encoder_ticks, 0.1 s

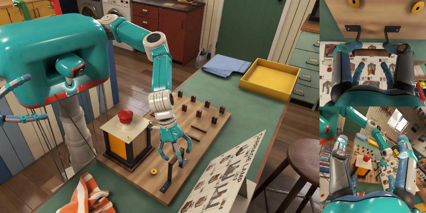R joints 35 44 5 103 128 -80 62, 417 -215 1273, -4 100 -7, 96 2 -26, 126, tips 0 -73 123, 72 0 123, 0 72 123, -72 0 123. L joints 89 24 -93 53 -96 64 -160, 653 128 999, 35 7 -93, -81 52 -27, 64, tips 0 38 123, 39 0 123, 0 -39 123, -38 0 123. Torso joints 531. Camera 1014 -299 1628, -59 54 -60, 67 74 2
2446,2554,2105,3223,3506,1139,2757,126,0,-73,123,72,0,123,0,72,123,-72,0,123,3064,2324,995,2648,955,2774,228,64,0,38,123,39,0,123,0,-39,123,-38,0,123,531

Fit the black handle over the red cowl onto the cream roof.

2446,2554,2105,3223,3507,1138,2756,126,0,-73,123,72,0,123,0,72,123,-72,0,123,3057,2316,992,2640,951,2765,228,55,0,33,123,34,0,123,0,-34,123,-33,0,123,531
